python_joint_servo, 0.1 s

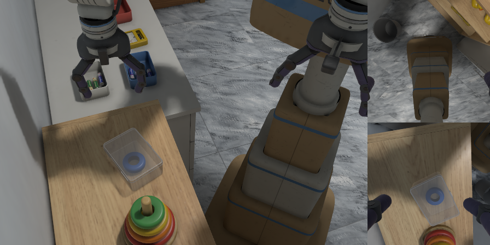R joints 121 -16 118 92 70 29 73, 418 -376 180, -1 0 -100, -56 83 1, 86, tips 0 -53 146, 0 50 147. L joints 140 -14 -117 81 -56 54 -81, 347 -3 274, 0 0 -100, 0 -100 0, 126, tips 0 75 146, 0 -74 147. Torso joints 678. Camera 827 -15 721, -57 -28 -78, -44 90 0
right.servo_j([2.105, -0.282, 2.068, 1.600, 1.223, 0.504, 1.269])
right.gripper.move(0.086)
right.move_thumb(0.000, -0.053, 0.146)
right.move_index(0.000, 0.050, 0.147)
left.servo_j([2.445, -0.237, -2.041, 1.417, -0.979, 0.934, -1.405])
left.gripper.move(0.126)
left.move_thumb(0.000, 0.075, 0.146)
left.move_index(0.000, -0.074, 0.147)
torso.move(0.678)

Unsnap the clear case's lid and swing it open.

right.servo_j([2.044, -0.311, 2.065, 1.634, 1.215, 0.369, 1.068])
right.gripper.move(0.077)
right.move_thumb(0.000, -0.053, 0.147)
right.move_index(0.000, 0.041, 0.147)
